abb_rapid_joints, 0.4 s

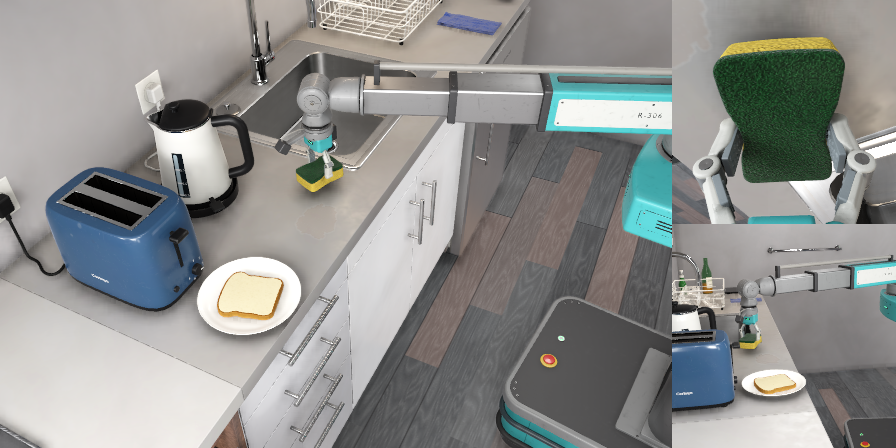R joints -29 159 155 0 -90 -45, 746 383 970, 0 0 -100, 96 -28 0, 51. Torso joints 666. Camera -6 1315 1872, 45 -59 -67, -81 -58 -4
MoveAbsJ [-28.8,159.0,155.4,0.1,-90.1,-45.0], vmax, fine, tool0;
g_MoveTo 51.2;
Set_torso [665.8];

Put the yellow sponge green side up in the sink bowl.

MoveAbsJ [-26.4,160.0,156.5,0.1,-90.1,-47.5], vmax, fine, tool0;
g_MoveTo 49.9;
